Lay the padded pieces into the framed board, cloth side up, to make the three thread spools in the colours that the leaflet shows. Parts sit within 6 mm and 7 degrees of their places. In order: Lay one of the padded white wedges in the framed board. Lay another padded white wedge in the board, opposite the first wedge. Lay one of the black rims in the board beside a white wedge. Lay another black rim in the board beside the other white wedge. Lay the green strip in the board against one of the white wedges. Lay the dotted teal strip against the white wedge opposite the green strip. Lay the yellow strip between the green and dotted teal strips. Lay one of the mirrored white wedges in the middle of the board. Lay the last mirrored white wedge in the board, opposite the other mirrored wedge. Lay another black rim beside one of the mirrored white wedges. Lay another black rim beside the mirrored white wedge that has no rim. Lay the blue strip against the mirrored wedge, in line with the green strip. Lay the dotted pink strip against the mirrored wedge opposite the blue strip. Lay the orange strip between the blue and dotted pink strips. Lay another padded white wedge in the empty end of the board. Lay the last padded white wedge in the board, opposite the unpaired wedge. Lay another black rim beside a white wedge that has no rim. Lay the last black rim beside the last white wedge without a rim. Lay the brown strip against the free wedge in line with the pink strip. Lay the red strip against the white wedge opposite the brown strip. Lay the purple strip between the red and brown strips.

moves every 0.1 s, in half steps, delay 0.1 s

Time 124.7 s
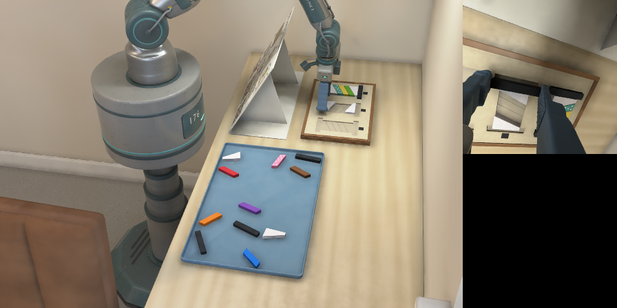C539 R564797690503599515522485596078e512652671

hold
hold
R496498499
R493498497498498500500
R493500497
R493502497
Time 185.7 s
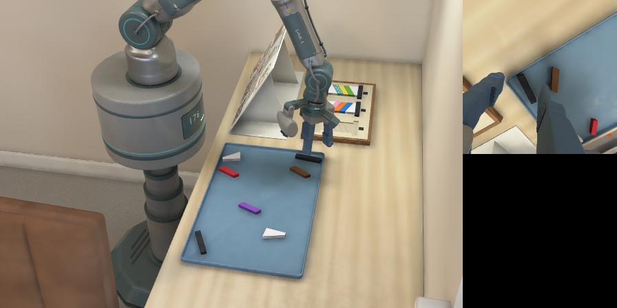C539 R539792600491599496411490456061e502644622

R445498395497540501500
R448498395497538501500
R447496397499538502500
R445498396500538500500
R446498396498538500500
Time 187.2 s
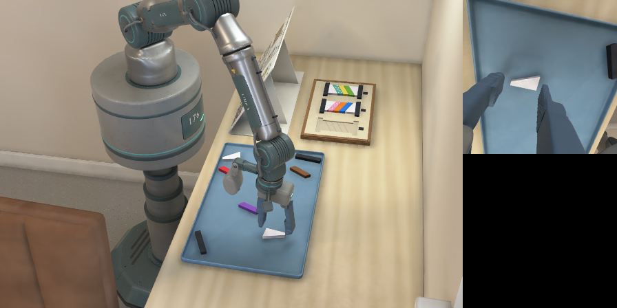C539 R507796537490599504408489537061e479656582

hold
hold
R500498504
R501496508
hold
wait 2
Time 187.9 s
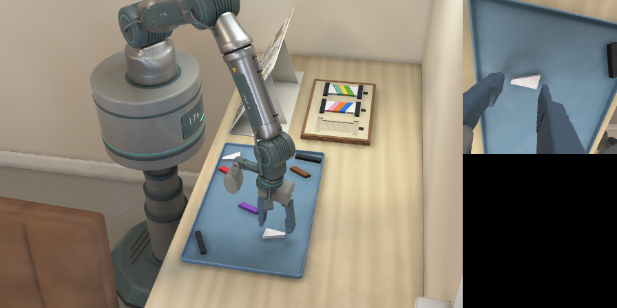C539 R507796537490599504408489537061e479656583

R498516501
R498532501500498500500
R498532501
R498520501
R499512503
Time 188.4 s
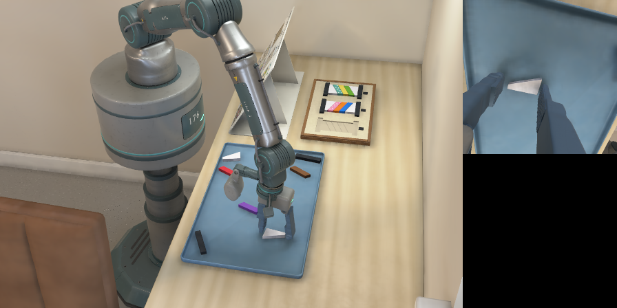C539 R507803537490599504407489536061e480661581

R499508503
hold
hold
hold
R499498503500500500489
hold
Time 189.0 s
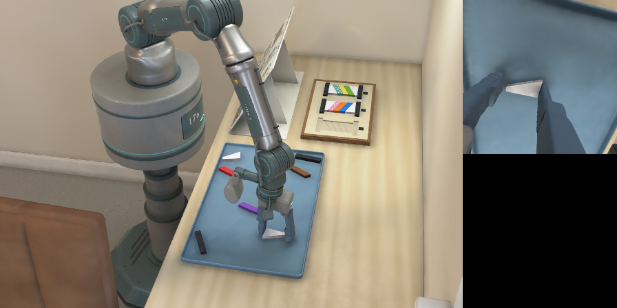C539 R507804537490599504407489536061e481662580

hold
hold
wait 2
R499482503
R499456503
R502446510500496500500
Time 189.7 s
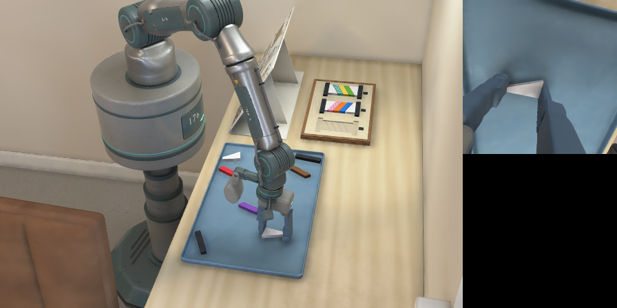C539 R507802537490599504407489536054e480659581

R509458524500488500500
R521472550500476500500
R533480577500464500500
R544484596500456500500
R546492605500454500500
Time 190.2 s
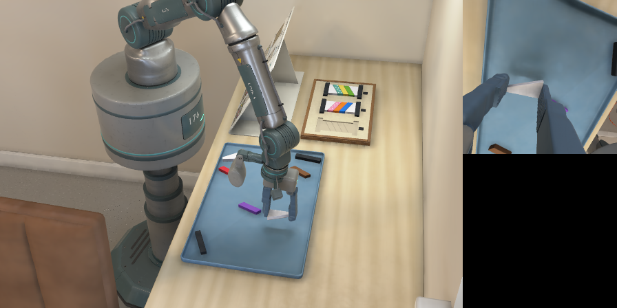C539 R513793549489599501402489516054e485649592

R546496607502454500500
R549496607502454500500
R547498607502454500500
R548498608500454500500
R548498608500454498500
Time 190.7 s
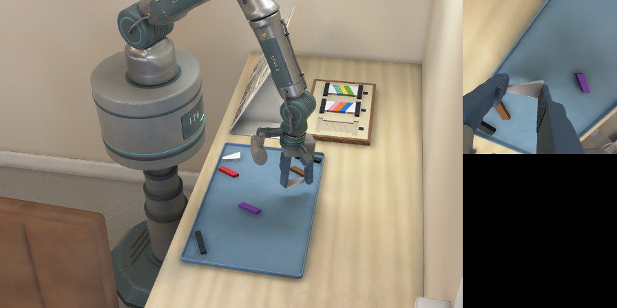C539 R526793578489599497405488472054e496645610

R548498607503454499500
R547498606503454499500
R549496607501454498500
R549496607501454498500
R550498607503454500500
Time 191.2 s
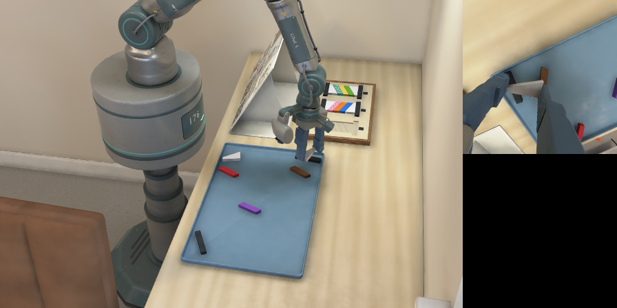C539 R540793607492599492425489434054e504643629

R549500605503454500500
R549502605502454499500
R547506605502454499500
R545510602502454499500
R538514584502460499500
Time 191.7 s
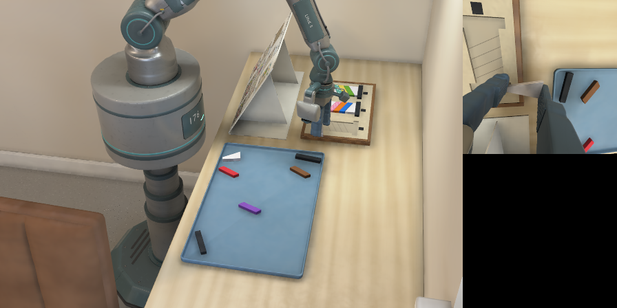C539 R553794635495599490461488409054e510647649

R527516558502472499500
R513514529502484499500
R504504509
hold
hold
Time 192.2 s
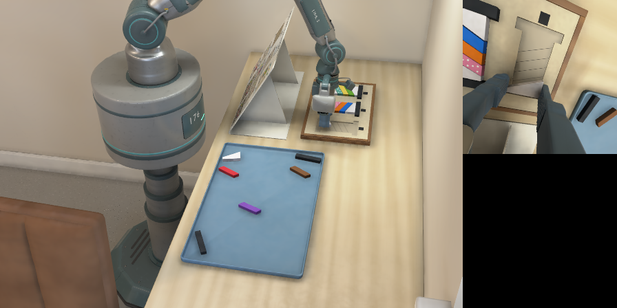C539 R559797647497599489478489403054e512650654

hold
hold
R495498497
R495498495
hold
hold
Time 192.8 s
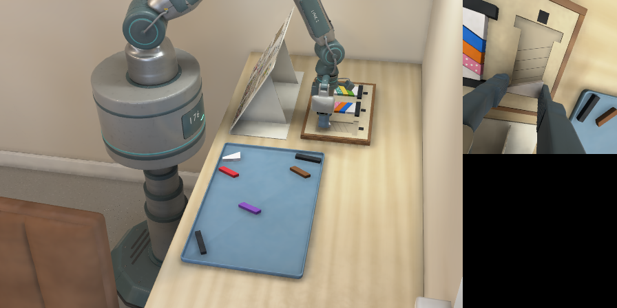C539 R558797646497599489478489403054e512650654

hold
R500498500
R500498500500500498500
R500500498
R500502498
R500504498
R498508498
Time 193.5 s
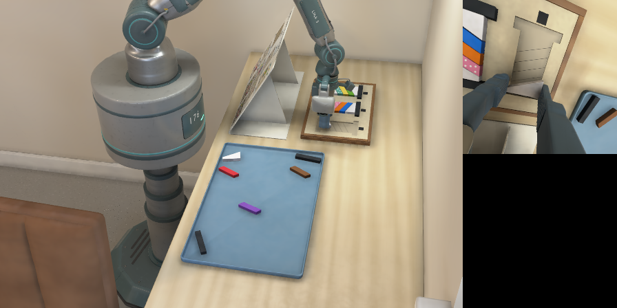C539 R559798646498599489478489403054e513651654

R498508500
R498508500
R498506500
R498504500
hold
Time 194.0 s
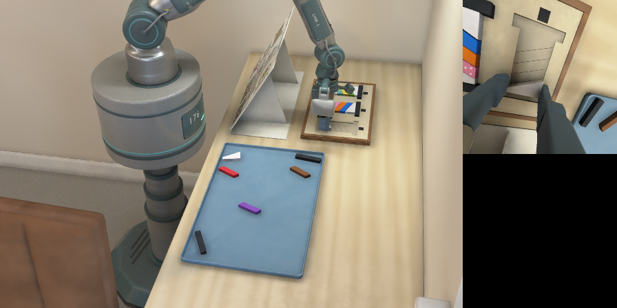C539 R559801646498599489478489403054e514652654

hold
R498498500500500500510
R498498500500500500507
hold
hold
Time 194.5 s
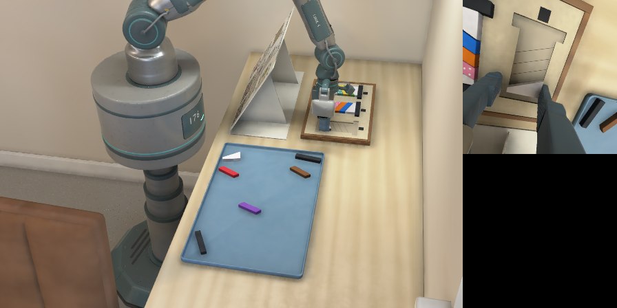C539 R559801646498599489478489403061e514653654

hold
R498482498
R497456495
R491448486504508499500
R485464479510520498500
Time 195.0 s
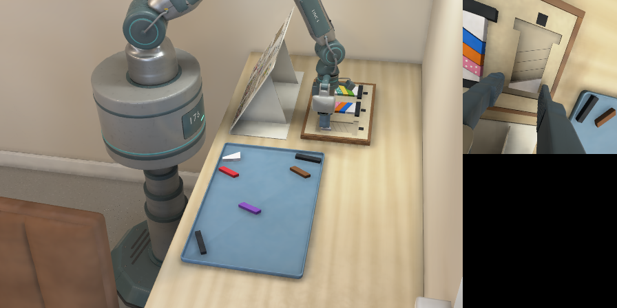C539 R558794645498599490476490403061e511647653

R478482460513540495500
R465488439515560493500
R451490427511570496500
R444494424503574498500
R436496428500576500500
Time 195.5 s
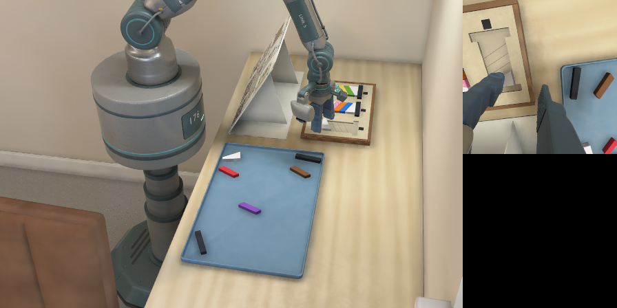C539 R549791629500600500429500429061e505642639

R429498432500576500500
R422498440499574502500
R416498448499574502500
R409498462497574501500
R405498474498574502500
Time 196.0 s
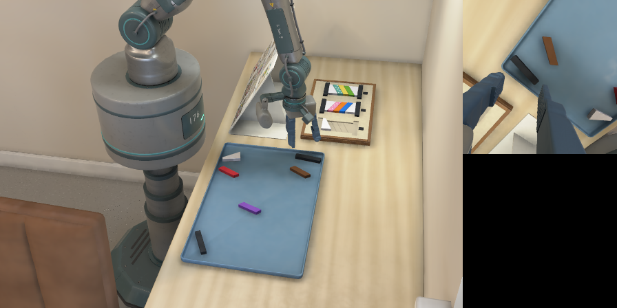C539 R527791614501600500400501493061e497636626

R403498487500574502500
R404498497500574500500
R402502509498574500500
R403504519499574503500
R418506524502566504500
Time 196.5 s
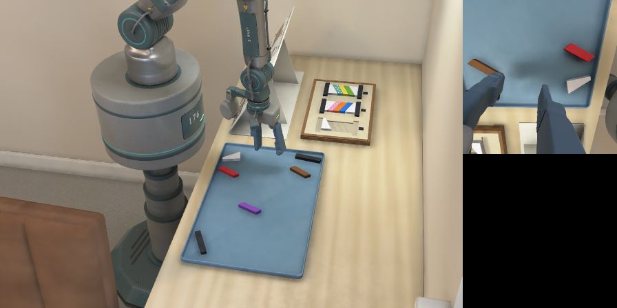C539 R501792614501600500420501559061e490633620

R435508523505552506500
R447510520507544507500
R453510520509540505500
R462512517511532506500
R473516511511526505500
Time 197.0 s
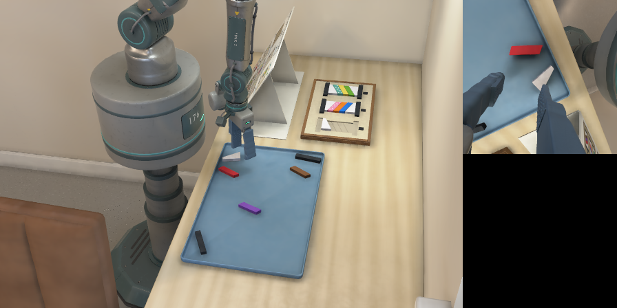C539 R488795619497600506450494586061e490635616

R479516509510520506500
R487508507
hold
hold
hold
